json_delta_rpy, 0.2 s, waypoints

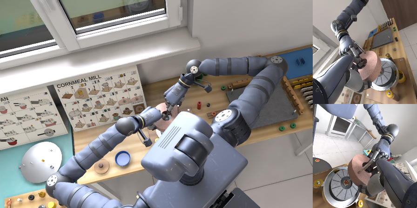R 347 -216 231, 1 22 -98, 1 98 22, 24, tips 15 20 124, 15 72 125, 7 45 63, -10 43 56, -22 42 51. L 346 -124 231, 0 -22 -98, 1 98 -22, 24, tips 15 -20 124, 15 -73 126, 7 -45 62, -10 -43 56, -22 -42 51. Base. Camera -67 146 1307, 40 -27 -88, -68 -73 -9

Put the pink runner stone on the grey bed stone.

{"right": {"position": {"x": -16.5, "y": -18.8, "z": -6.1}, "rotation": {"roll": 0.4, "pitch": 0.6, "yaw": 0.5}, "grip": 0.10, "thumb": {"thumb_x": 1.4, "thumb_y": 22.9, "thumb_z": -5.8}, "index": {"index_x": 2.8, "index_y": -21.9, "index_z": -6.0}, "middle": {"middle_x": 0.0, "middle_y": -0.3, "middle_z": 0.1}, "ring": {"ring_x": -0.5, "ring_y": -0.4, "ring_z": -0.3}, "little": {"little_x": 0.7, "little_y": -0.7, "little_z": 0.3}}, "left": {"position": {"x": -16.4, "y": -18.0, "z": -5.1}, "rotation": {"roll": -0.4, "pitch": -0.1, "yaw": 0.2}, "grip": 0.09, "thumb": {"thumb_x": 1.2, "thumb_y": -18.0, "thumb_z": -4.0}, "index": {"index_x": 2.1, "index_y": 17.0, "index_z": -4.0}, "middle": {"middle_x": 0.0, "middle_y": 0.0, "middle_z": -0.1}, "ring": {"ring_x": 0.7, "ring_y": -0.4, "ring_z": -0.1}, "little": {"little_x": 0.6, "little_y": 0.5, "little_z": 0.7}}}
